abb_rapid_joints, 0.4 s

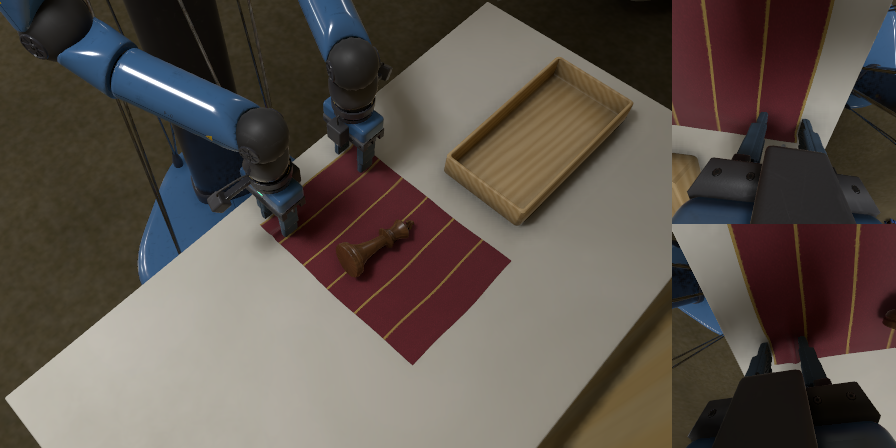R joints -45 6 76 0 -82 -70, 353 55 13, 0 0 -100, 91 41 0, 40. L joints 0 -23 104 0 -80 -66, 275 218 13, 0 0 -100, -91 -41 0, 46. Torso joints 791. Base. Camera 892 -21 924, -47 15 -87, 35 94 -2
T_ROB_R: MoveAbsJ [-44.7,6.0,75.8,0.1,-81.6,-69.7], vmax, fine, tool0;
T_ROB_R: g_MoveTo 39.8;
T_ROB_L: MoveAbsJ [0.5,-23.5,103.6,-0.1,-80.2,-66.2], vmax, fine, tool0;
T_ROB_L: g_MoveTo 45.7;
Set_torso [790.7];
Set_base [0.0,0.0,0.0];

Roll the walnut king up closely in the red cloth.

T_ROB_R: MoveAbsJ [-43.9,8.1,73.0,0.4,-81.1,-70.6], vmax, fine, tool0;
T_ROB_R: g_MoveTo 7.0;
T_ROB_L: MoveAbsJ [2.3,-21.6,102.1,0.1,-81.2,-68.2], vmax, fine, tool0;
T_ROB_L: g_MoveTo 9.0;
Set_base [0.2,0.1,0.0];
